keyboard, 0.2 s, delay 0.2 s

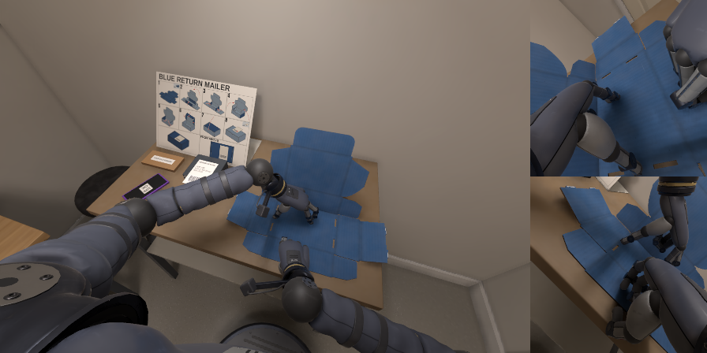R 57 618 221, 1 99 14, 3 -14 99, 17, tips 16 25 105, 17 70 108, 6 43 74, -10 40 66, -22 39 60. L 95 601 354, 3 100 2, -99 3 11, 96, tips 15 14 122, 23 -101 126, 6 -105 124, -10 -40 66, -21 -39 60. Base. Head 17 49. Camera 615, 0 75 66, 100 0 0

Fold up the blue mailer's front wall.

R> d3 r1 w8 z2 L> a1 s2 index 0 -1 -1
